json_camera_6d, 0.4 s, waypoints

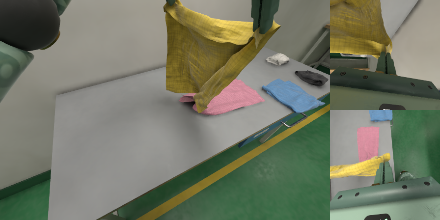R 176 -156 243, 46 40 79, 54 58 -61, 2. L 16 -341 413, 35 15 93, -59 -73 34, 2. Base. Head 0 48. Camera 622, 0 -67 -74
{"right": {"position": [0.176, -0.156, 0.243], "rotation": [0.700, -0.712, -0.050, 0.543, 0.577, -0.610], "gripper": 0.002}, "left": {"position": [0.016, -0.341, 0.413], "rotation": [-0.728, 0.665, 0.167, -0.592, -0.733, 0.336], "gripper": 0.002}, "base": [0.000, 0.000, 0.000], "head": [0.000, 0.836]}

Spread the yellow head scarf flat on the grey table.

{"right": {"position": [0.176, -0.154, 0.243], "rotation": [0.700, -0.712, -0.050, 0.543, 0.577, -0.610], "gripper": 0.000}, "left": {"position": [0.015, -0.341, 0.413], "rotation": [-0.728, 0.665, 0.167, -0.592, -0.733, 0.336], "gripper": 0.000}, "base": [0.000, 0.000, 0.000], "head": [-0.001, 0.835]}
